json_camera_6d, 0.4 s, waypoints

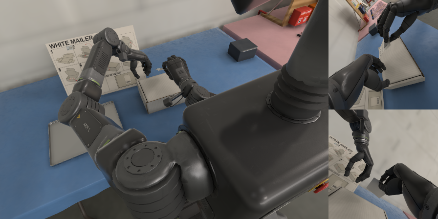R 9 -174 778, -33 -24 91, -28 -90 -34, 0, tips 17 43 123, 21 54 124, 3 50 120, -13 65 121, -27 67 109. L -100 -161 830, 8 65 75, -86 43 -29, 30, tips 15 -24 124, 21 -69 125, 4 -69 125, -13 -70 122, -27 -72 110. Base. Camera 1454, -6 -63 -77
{"right": {"position": [0.009, -0.174, 0.778], "rotation": [-0.900, 0.372, -0.227, -0.284, -0.895, -0.343], "gripper": 0.000, "thumb": [0.017, 0.043, 0.123], "index": [0.021, 0.054, 0.124], "middle": [0.003, 0.050, 0.120], "ring": [-0.013, 0.065, 0.121], "little": [-0.027, 0.067, 0.109]}, "left": {"position": [-0.100, -0.161, 0.830], "rotation": [0.509, 0.623, -0.593, -0.857, 0.429, -0.285], "gripper": 0.030, "thumb": [0.015, -0.024, 0.124], "index": [0.021, -0.069, 0.125], "middle": [0.004, -0.069, 0.125], "ring": [-0.013, -0.070, 0.122], "little": [-0.027, -0.072, 0.110]}, "base": [0.000, 0.000, 0.000]}

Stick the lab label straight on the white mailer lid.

{"right": {"position": [0.008, -0.171, 0.788], "rotation": [-0.870, 0.427, -0.246, -0.330, -0.876, -0.352], "gripper": 0.000, "thumb": [0.018, 0.064, 0.114], "index": [0.020, 0.040, 0.118], "middle": [0.005, 0.041, 0.114], "ring": [-0.012, 0.065, 0.121], "little": [-0.027, 0.067, 0.109]}, "left": {"position": [-0.100, -0.161, 0.830], "rotation": [0.509, 0.623, -0.593, -0.857, 0.429, -0.285], "gripper": 0.029, "thumb": [0.015, -0.025, 0.124], "index": [0.021, -0.069, 0.125], "middle": [0.004, -0.069, 0.125], "ring": [-0.013, -0.070, 0.122], "little": [-0.027, -0.072, 0.109]}, "base": [0.000, 0.000, 0.000]}
